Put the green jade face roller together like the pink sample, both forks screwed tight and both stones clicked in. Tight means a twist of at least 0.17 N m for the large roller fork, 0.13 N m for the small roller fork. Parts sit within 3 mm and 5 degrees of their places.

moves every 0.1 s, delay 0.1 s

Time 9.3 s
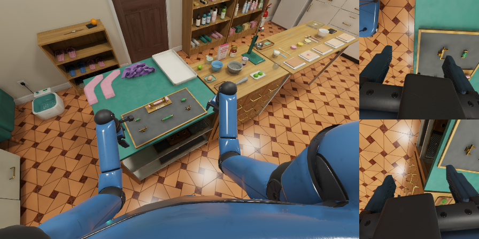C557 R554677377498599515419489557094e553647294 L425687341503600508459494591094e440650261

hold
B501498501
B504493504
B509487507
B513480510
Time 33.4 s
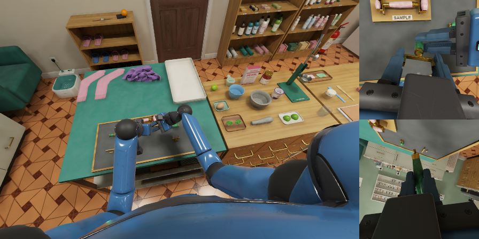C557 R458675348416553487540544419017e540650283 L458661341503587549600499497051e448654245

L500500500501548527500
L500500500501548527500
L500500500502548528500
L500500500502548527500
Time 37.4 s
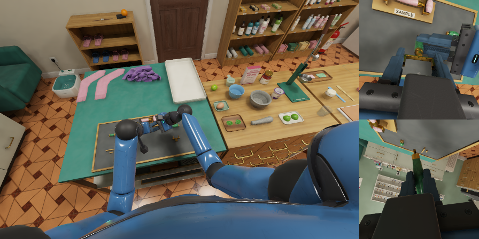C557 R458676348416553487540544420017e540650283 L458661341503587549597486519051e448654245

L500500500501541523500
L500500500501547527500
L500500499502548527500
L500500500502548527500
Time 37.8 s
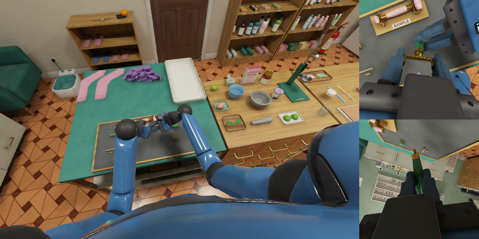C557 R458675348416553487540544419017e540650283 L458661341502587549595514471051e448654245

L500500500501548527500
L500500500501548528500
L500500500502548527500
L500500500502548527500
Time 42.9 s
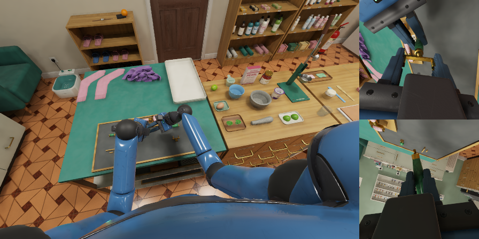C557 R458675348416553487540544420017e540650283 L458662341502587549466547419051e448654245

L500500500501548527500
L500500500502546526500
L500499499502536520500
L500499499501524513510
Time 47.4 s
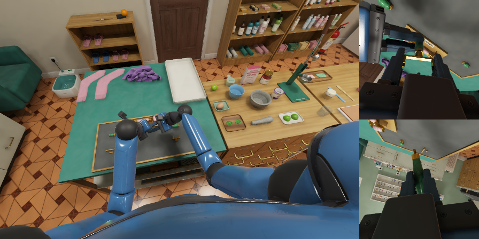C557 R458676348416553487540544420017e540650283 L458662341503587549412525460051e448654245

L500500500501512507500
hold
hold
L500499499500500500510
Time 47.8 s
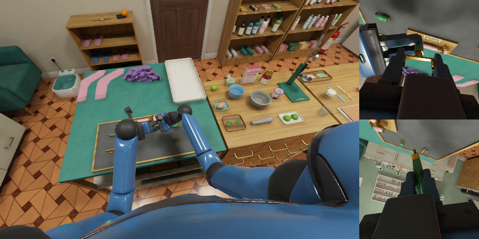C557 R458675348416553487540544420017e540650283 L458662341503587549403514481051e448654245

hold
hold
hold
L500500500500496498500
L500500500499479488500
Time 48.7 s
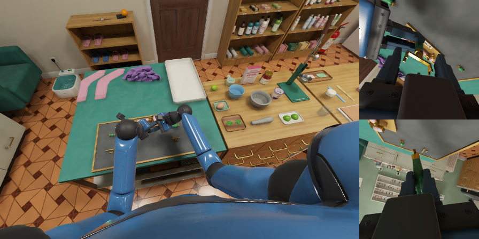C557 R458675348416553487540544419017e540650283 L458662341503587549431537438061e448654245

L500499500499452473500
L500500499499452473500
L500500499498452473500
L500499500498452473500
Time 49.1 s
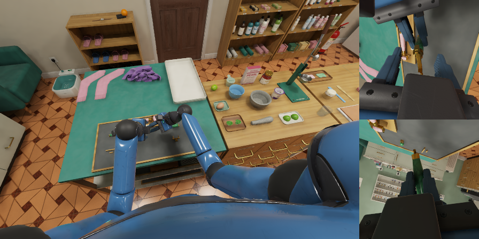C557 R458675348416553487540544419017e540650283 L458662341503587549508549413061e448654245

L500499500498452473500
L500500500498452473500
L500500500499452473500
L500500500499452473500
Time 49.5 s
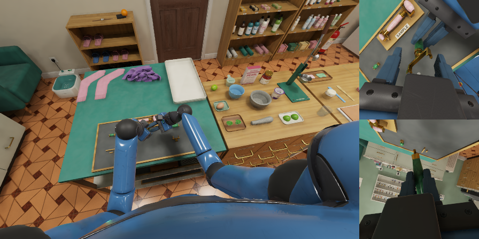C557 R458675348416553487540544419017e540650283 L458662341502587549580528447061e448654245

L500500499499454474500
L500499499499464479500
L500499500499477487478
L500500500499488494500
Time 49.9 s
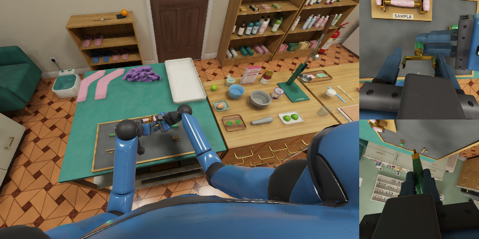C557 R458675348416553487540544419017e540650283 L458662341503587549599492509061e448654245

hold
hold
hold
hold
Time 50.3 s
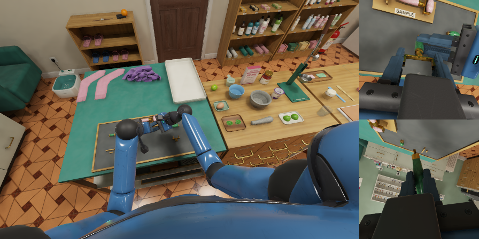C557 R458675348416553487540544419017e540650283 L458662341502587549597487520052e448654245

L500500500500504501500
L500500500501521511500
L500499500502538522500
L501499500502546526500
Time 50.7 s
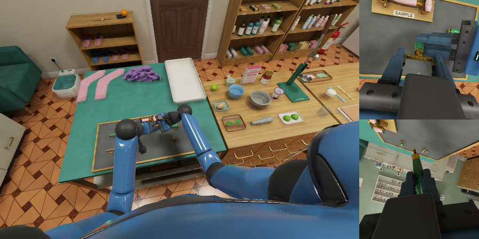C557 R458676348416554487540544419017e540650283 L458662341503587549600494506051e448654245

L501500500501547526500
L500500500501548527500
L500500500502548527500
L500500500502547526500
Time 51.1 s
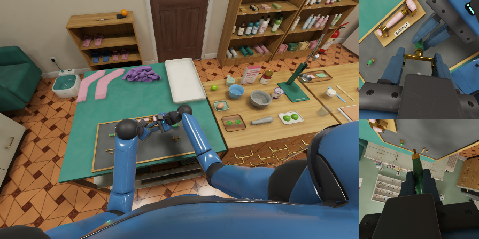C557 R458676348416553487540543419017e540650283 L458662341502587549574532440051e448654245

L500500499501547526500
L501500499501548527500
L501500500502548527500
L501500500502548527500
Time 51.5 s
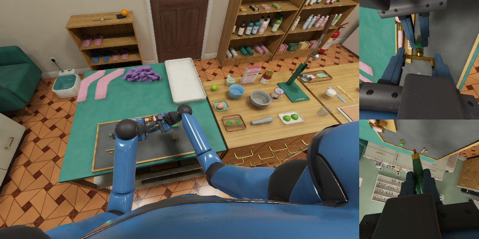C557 R458676348416553487540544420017e540650283 L458662341502587549499549413051e448654245

L500500500501546526500
L500500499501542524500
L500500499501537521500
L500500499501530517500
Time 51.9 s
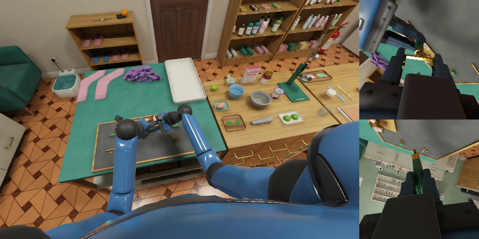C557 R458676348416553487540544420017e540650283 L458662341503587549428535441051e448654245

L500500499501524513500
L500500499500518510500
L501500499500513508500
L501500499500508505500
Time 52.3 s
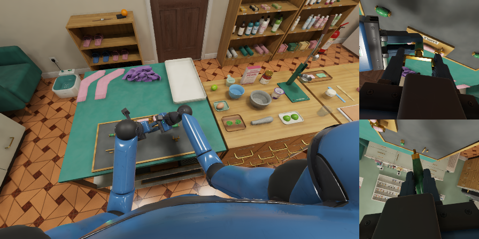C557 R458675348416553488539544419018e540650283 L458662341503587549406519472051e448654245

L500500499500505503500
hold
hold
L500500499499501500512
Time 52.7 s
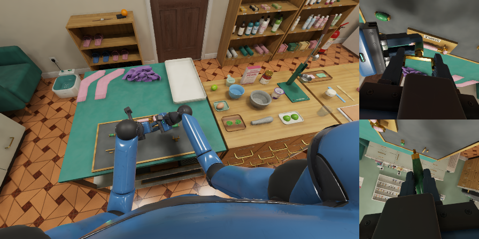C557 R458675348416553488539544419018e540650282 L458662341502587549403514480051e448654245

hold
L500500499500501501500
hold
L500500499
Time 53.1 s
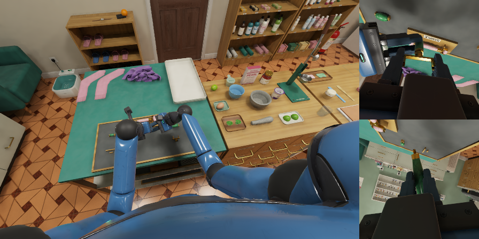C557 R458675348416553488539544419018e540650282 L458662341502587549403514480054e448654245

hold
R500500500 L500498500
L500491496501500500500
L500483492502498499500
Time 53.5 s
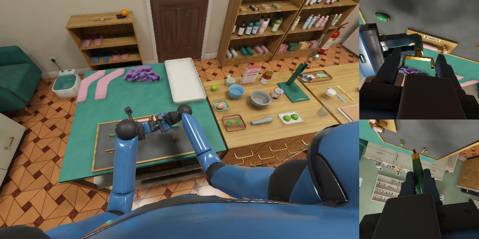C557 R458676348416553487540544419017e540650283 L458662341502587549403513481063e448654245

L503476488503491494500
R501498500501500501500 L507474488504483489500
R506494502506498504500 L511485493503474483500
R513490506513497508500 L515498500500466479482
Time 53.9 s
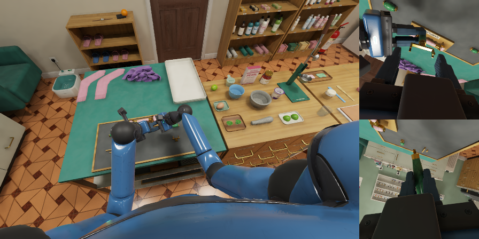C557 R458675348416553487540544420017e540650283 L460652336503584554408523468063e449654244

R521483509521496513500 L516506505498463478500
R528477512528495516500 L516510506498462478500
R535472513538495516500 L516513506498462479500
R539468513547497516500 L516514507498463480500
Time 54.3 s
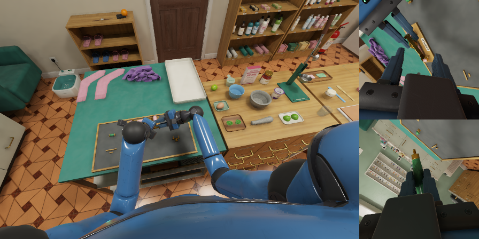C557 R469667353407537498532578446018e545652278 L467655338500585553457548424046e450654245

R541466512552500514500 L517516506498464481500
R542465510553503511500 L517517505498465482500
R543464508551507508500 L518519504498466483500
R543463506550510506500 L519521503497466483500
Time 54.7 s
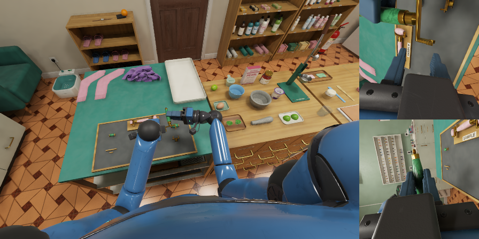C557 R488652358403511519515597519018e551654269 L475662341496587550517549415045e452653248

R544462503549514504500 L521522503498462481500
R545462499546516503500 L523522504500458479500
R542464494534515505500 L524523505501456478500
R540466490523514507500 L525524506501454477500
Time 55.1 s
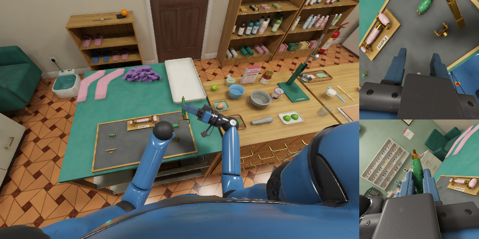C557 R508635359409484539521563575017e552655259 L484673343493589545575534443045e455652250

R540468487520514507500 L524528506501455478500
R540468485521515505500 L521533507501457481500
R535471487521516502500 L515533507501467486500
R528477489520515500500 L509530507501478490500
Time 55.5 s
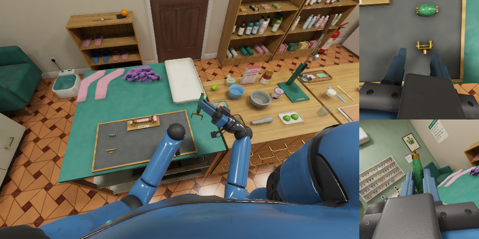C557 R526621353421463549535539585017e550654249 L494686346491591541600508504045e459651254

R519484492515512499500 L503523506501488494500
R511489495510508499500 L499515504501495498500
R505495497505504500500 L499507502
R502498499
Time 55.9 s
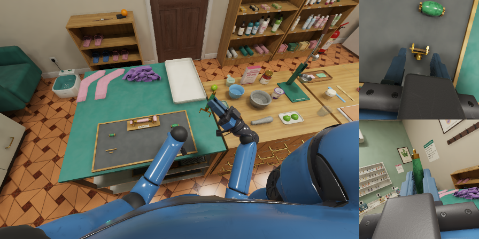C557 R534615350429454553549521584017e548654245 L496695348491591541598501520045e460651256

hold
hold
L500504501
L500509503
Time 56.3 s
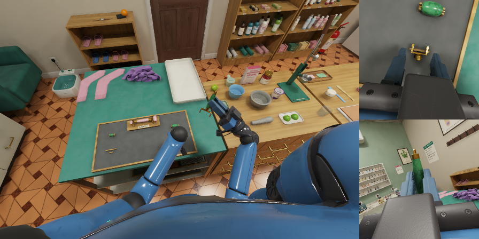C557 R534615350429454553550521584017e548654245 L496695348491591541598501520045e460651256

L500511504500500499500
L500511505
L500511505
L500510504
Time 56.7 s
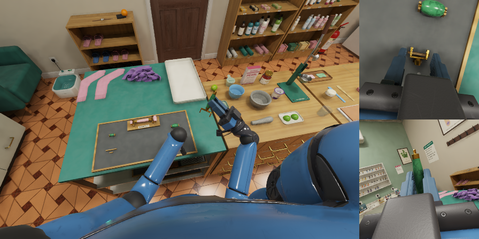C557 R534615350429454553550521584017e548654245 L496701350492591541598500520045e460650257

L499508503
L499506503
L500504502
hold
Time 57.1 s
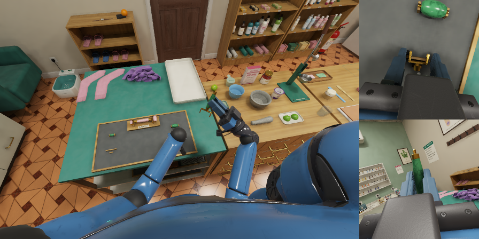C557 R534615350429454553550521584017e548654245 L495704352492591541598500520045e461650258

hold
L500500500500500500478
hold
hold
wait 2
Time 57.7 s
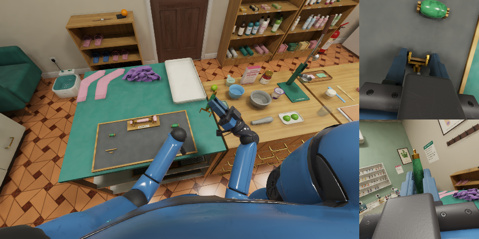C557 R534615350429454553550521584017e548654245 L496704352492591541598500520036e461650258

hold
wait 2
L500490502500501500500
L500479505501502500500
L499469511504504501500
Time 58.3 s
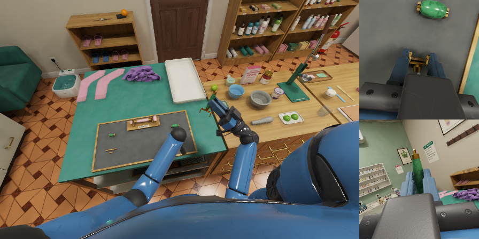C557 R534615350429454553550521584017e548654245 L495703352492591541598500520035e461650258

L498461516507506502500
L497454521509509503500
L495448524511511505500
L493445524513511506500
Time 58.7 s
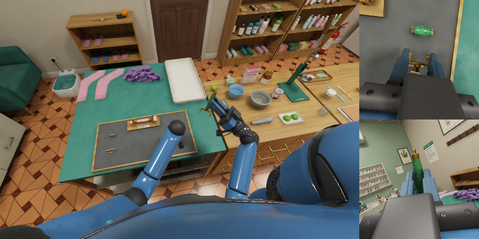C557 R534615350429454553550521584017e548654245 L495686359494586550599501510035e461649260

R498500500 L490445523514511507500
R491502500499497503500 L487445520514511509500
R483505501497494507500 L485444517515510510500
R474510502494492511500 L482445512516509511500
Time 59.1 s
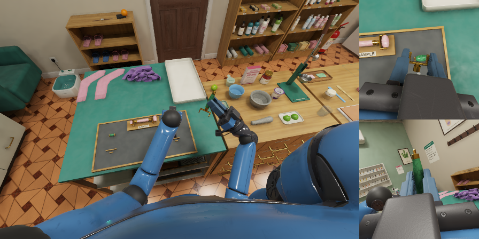C557 R532615350429453552548522585017e548654245 L490662369496574567599512494035e461648263

R466516502492491513500 L479446507516509512500
R461523502489491513500 L479456500513507511500
R459529503487492512500 L481469494510505509500
R456533501488494509500 L487484491507503506500
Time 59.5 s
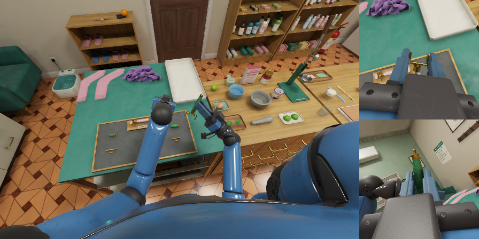C557 R518622351432446549531540586017e551654243 L482639372495556582594531485035e459649262

R454534498488494507500 L492496490
R452534495481488510500 L497500494501500501500
R450533491475482513500
R445529489478483509500 L500501500
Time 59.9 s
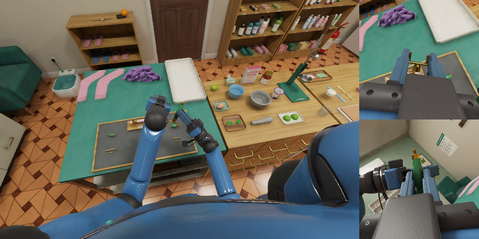C556 R498637351434447553512562577017e555654243 L478635369494550586592537485035e457651257

R443522491485487503500
R452512500490491500500
R466504508493494499500
R483497512496497499500
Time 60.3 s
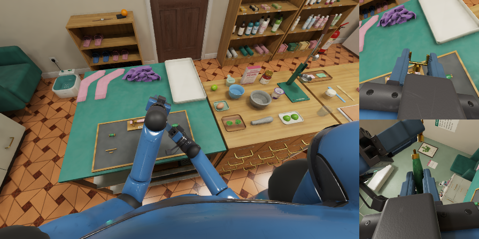C557 R475647348427455552492580559017e555654250 L478635369494550586592537485035e456651257

R497494511
R503494507
R502497502
hold
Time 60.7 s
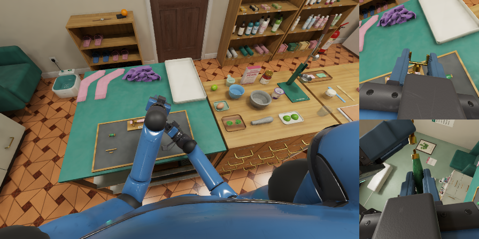C557 R471645352426458551492582556017e553655254 L478635369494550586592537485035e456651257

hold
L499500499501500499500
L499500497502500499500
L499501497
